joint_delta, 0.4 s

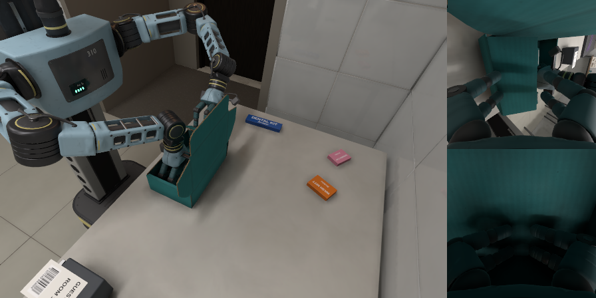R joints 93 16 -107 85 -85 73 -26, 479 -25 -5, 0 1 -100, 6 -100 -1, 22, tips 18 -19 109, 19 19 109, -19 19 108, -19 -19 109. L joints 104 56 -110 102 -50 47 -61, 507 109 117, 13 -69 -71, -2 -72 70, 61, tips 19 40 124, 19 -37 123, -19 -38 123, -19 40 123. Torso joints 582. Base. Camera 865 -425 684, -33 61 -72, 86 50 4

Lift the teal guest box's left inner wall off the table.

R492497495494496495499508t501497503i500505504m500507505r500495503 L522614507563471496435493t500494499i500506499m500507499r500491499 T499 B500500500
